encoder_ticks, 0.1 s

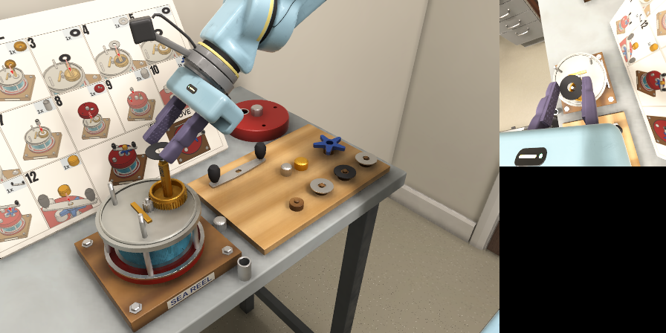R joints 14 43 51 105 30 26 76, 544 320 174, 7 78 -62, 100 -9 1, 35. Torso joints 474. Camera 137 515 449, 62 -52 -59, -65 -76 -1
2209,2537,2624,3239,2394,2349,2917,35,474

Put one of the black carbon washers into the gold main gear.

2211,2543,2626,3243,2396,2342,2913,0,474
